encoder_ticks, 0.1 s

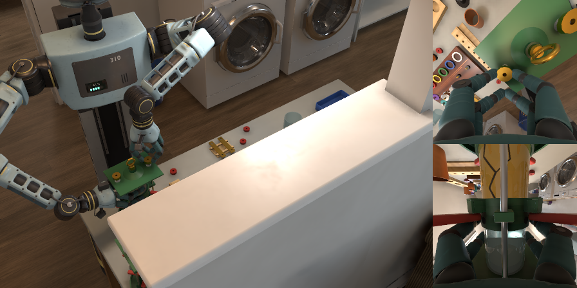R joints 80 49 -116 95 2 48 -33, 415 -36 155, -15 97 -21, -99 -15 0, 68, tips 19 -42 131, 19 43 131, -19 38 131, -19 -38 131. L joints 127 19 -119 110 -60 67 -46, 389 31 244, 0 0 -100, -53 -85 0, 19, tips 18 17 131, 19 -18 131, -19 -6 127, -19 6 127. Torso joints 711. Base. Camera 1429 -202 1343, -64 29 -71, 42 91 -2
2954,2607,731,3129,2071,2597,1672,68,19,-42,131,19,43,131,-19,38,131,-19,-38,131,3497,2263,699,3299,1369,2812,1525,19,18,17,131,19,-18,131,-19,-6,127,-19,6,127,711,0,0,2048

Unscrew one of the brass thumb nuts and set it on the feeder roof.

2952,2607,732,3128,2072,2598,1670,53,18,-8,123,22,-6,114,-16,-8,113,-16,8,115,3514,2251,685,3299,1389,2792,1668,4,18,9,128,19,-4,126,-19,-3,126,-19,4,126,712,0,0,2048
